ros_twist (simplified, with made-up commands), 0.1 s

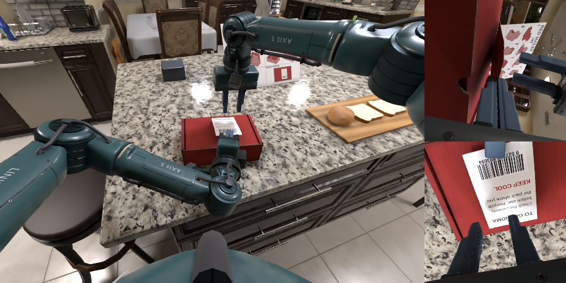R 583 -59 1049, 6 1 -100, -11 99 0, 32. L 500 -48 1011, 98 -14 -11, 11 -3 99, 0. Base. Head 0 43. Camera 112 1 1348, 73 0 -68, 0 -100 0

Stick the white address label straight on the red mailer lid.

right_twist: {linear: {x: 0.005, y: 0.026, z: -0.129}, angular: {x: 0.00, y: 0.00, z: 0.00}}
right_gripper: {position: 0.032}
left_twist: {linear: {x: 0.000, y: 0.000, z: 0.000}, angular: {x: 0.00, y: 0.00, z: 0.00}}
left_gripper: {position: 0.000}
cmd_vel: {linear: {x: 0.000, y: 0.000}, angular: {z: 0.00}}
head: {pan: 0.00, tilt: 0.00}
